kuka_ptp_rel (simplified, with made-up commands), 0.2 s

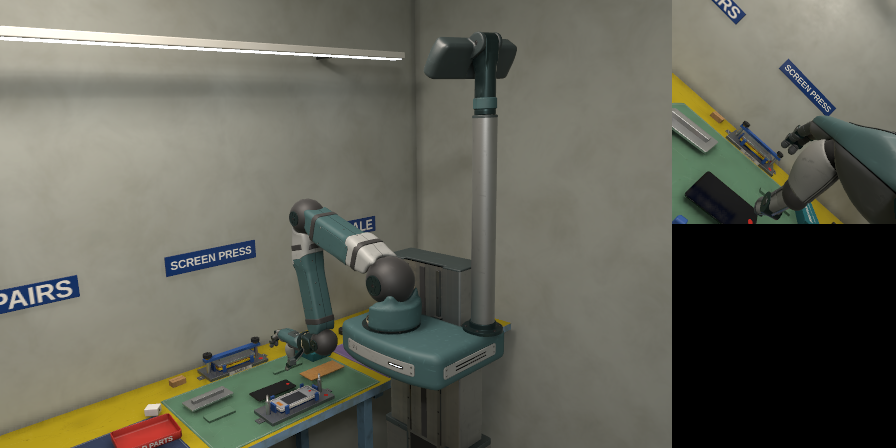R joints 91 64 130 -86 0, 68 -483 152, -1 -57 -82, -1 -82 57, 76, tips 15 1 125, 21 92 126, 4 92 125. Torso joints 873. Base. Camera 931 868 871, -62 -76 -19, -77 64 -4

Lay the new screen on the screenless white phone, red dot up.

PTP_REL {A1 -0.24, A2 -0.38, A3 -0.45, A4 1.86, A5 -0.05}
GRIP(76.4)
